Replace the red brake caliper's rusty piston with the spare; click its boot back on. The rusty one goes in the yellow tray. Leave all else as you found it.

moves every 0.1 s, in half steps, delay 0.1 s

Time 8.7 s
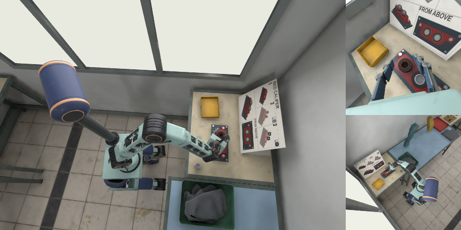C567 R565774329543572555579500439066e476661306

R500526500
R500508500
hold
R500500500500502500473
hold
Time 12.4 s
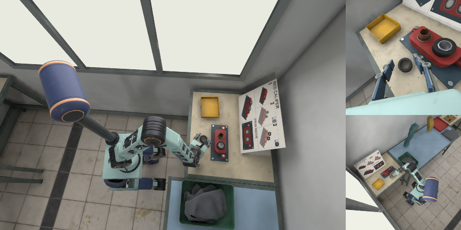C567 R539784327538571559584500446065e472658303

R577436506502508499495
R595468509504510498500
R598492510506510498500
R575524507504508498500
R546548502501506497500e548540514
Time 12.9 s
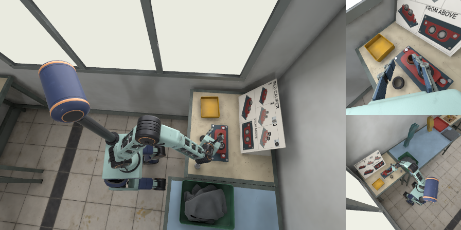C567 R559770329543569558580500441059e471657303

R520548500501504497500
R504536500
R499520498
R500508500
hold
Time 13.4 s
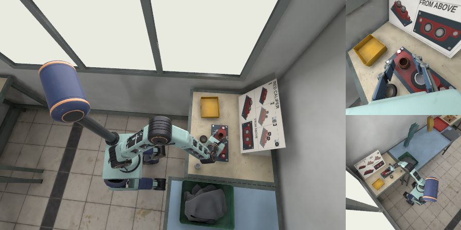C567 R565780329545568558579500439059e480665305

R500500500499500498467
hold
hold
hold
hold
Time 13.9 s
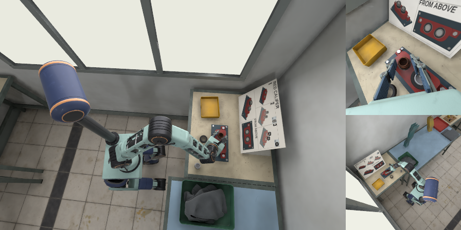C567 R565780329545568557579499439040e480665305

hold
hold
hold
R500488500
R500476500
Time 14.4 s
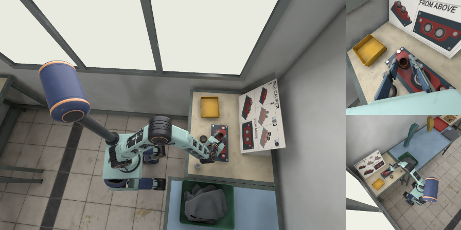C567 R565780329545568557579499438036e480665305

R498466501
R499462503
R497448512500498500500
R493440529501496502500
R485456561500490500500
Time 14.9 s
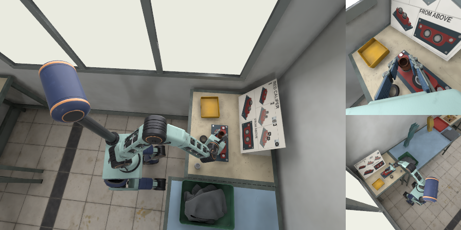C567 R565771330545568557579500439036e474660305

R478482590500486500500
R475500603502486499500
R473504603502484499500
R472506602500484500500
R473506603500484500500e497510538
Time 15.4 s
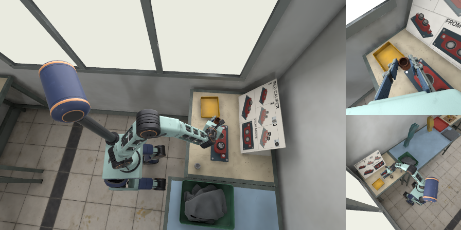C567 R559766353538568563586500448036e469657310

R473512603502486499500
R475524598502486499500
R480550579500488500500
R485572555500492500500
R491574530
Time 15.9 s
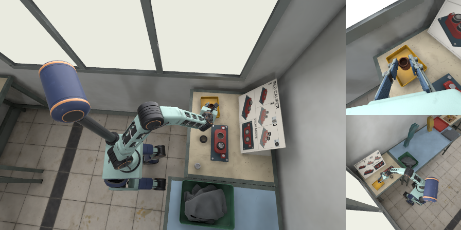C567 R552772379529569567592500460036e471662320

R497560508
R499538498
R501522497500500500521
R501508497
hold
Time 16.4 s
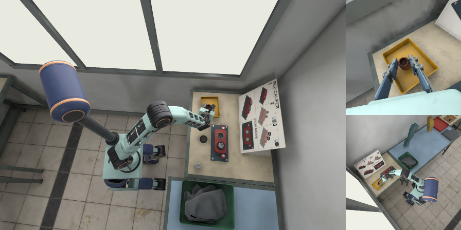C567 R551786384528568568593500462040e478670324

hold
hold
hold
R500484500
R498464496
R493446475498504501500
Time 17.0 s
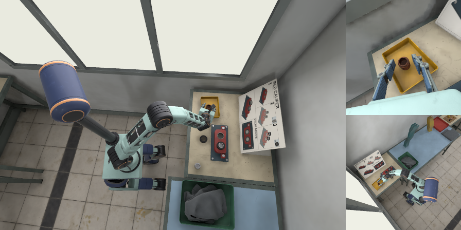C567 R551786384528568568593500462057e477670324

R487444449498508501500
R479460422497514503500
R476486404495518504500
R475500397495518504500
R474500396495518504500
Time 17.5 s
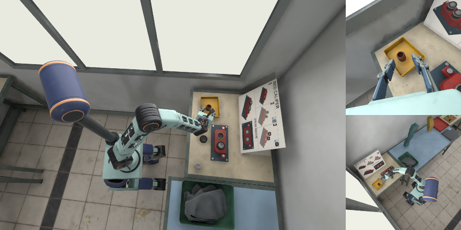C567 R547774367534570563588500453057e467658316

R475500397495518504500e475476472
R473502398495518504500e475478474
R472502396495518504500e476480469
R475500397495518504500e476482469
R475500397495518504500
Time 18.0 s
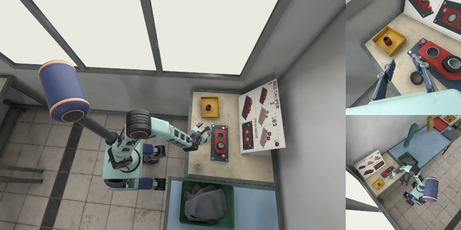C567 R540774338542573554578501438057e460651307

R474500396495518504500
R474500396495518504500
R474500396495518504500
R475500397495518504500
R475502397495518504500
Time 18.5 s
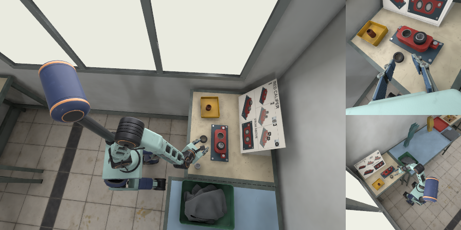C567 R533774309548577543566501425057e454647298

R475502397495518504500
R476504406495518504500
R483516431497514503500
R492526466
R499524487498502501500
